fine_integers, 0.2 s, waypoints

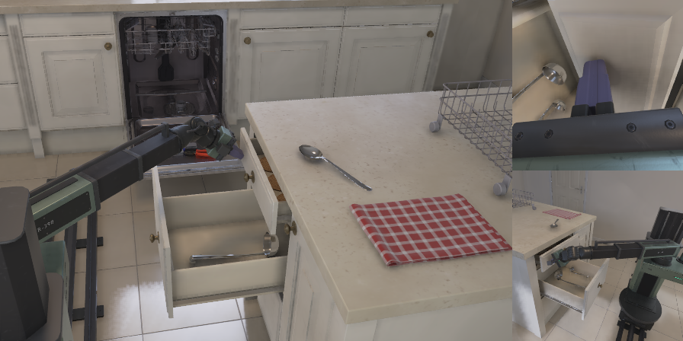R 486 -679 319, -1 -82 -58, -1 -58 82, 0. Base. Camera -1035 -296 1274, 80 -24 -55, -25 -97 5
48589,-67923,31913,21851,-223,-81,0,0,0,0

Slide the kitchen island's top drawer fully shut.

48601,-70833,31911,21847,-217,-81,0,0,-2,1
